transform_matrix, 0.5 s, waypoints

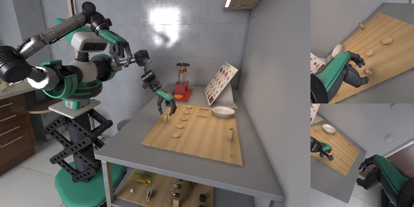R 468 -237 351, 6 0 -100, 100 1 6, 27, tips 14 26 124, 24 68 125, 7 68 125, -10 40 66, -22 39 60. L 608 -18 63, 1 0 -100, -100 0 -1, 38, tips 15 -20 125, 24 -73 125, 6 -74 125, -10 -40 66, -22 -39 60. Base. Camera 824 -885 447, -29 89 -35, 95 31 0
right matrix: -0.005 0.998 0.055 0.468 1.000 0.005 -0.002 -0.237 -0.003 0.055 -0.998 0.351; gripper: 0.027; thumb: 0.014 0.026 0.124; index: 0.024 0.068 0.125; middle: 0.007 0.068 0.125; ring: -0.010 0.040 0.066; little: -0.022 0.039 0.060
left matrix: 0.000 -1.000 0.008 0.608 -1.000 0.000 0.001 -0.018 -0.001 -0.008 -1.000 0.063; gripper: 0.038; thumb: 0.015 -0.020 0.125; index: 0.024 -0.073 0.125; middle: 0.006 -0.074 0.125; ring: -0.010 -0.040 0.066; little: -0.022 -0.039 0.060
base: 0.000 0.000 0.000

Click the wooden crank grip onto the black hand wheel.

right matrix: -0.005 0.998 0.055 0.468 1.000 0.005 -0.002 -0.238 -0.002 0.055 -0.998 0.351; thumb: 0.015 0.027 0.124; little: -0.021 0.039 0.060
left matrix: 0.000 -1.000 0.007 0.608 -1.000 0.000 0.002 -0.018 -0.002 -0.007 -1.000 0.046; gripper: 0.036; thumb: 0.015 -0.023 0.125; index: 0.024 -0.072 0.125; middle: 0.006 -0.072 0.125; ring: -0.010 -0.040 0.067
